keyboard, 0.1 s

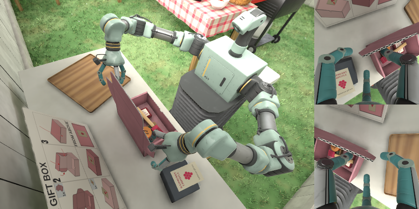R -142 577 523, -1 89 -45, -43 40 81, 75, tips 0 -46 147, 39 23 147, -39 23 147. L 62 577 211, -42 89 18, -57 -41 71, 76, tips 0 46 146, 40 -23 146, -40 -23 146. Base. Camera 1534, 8 81 58, 100 -10 0

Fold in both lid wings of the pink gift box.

R> d4 s7 L> a5 w6
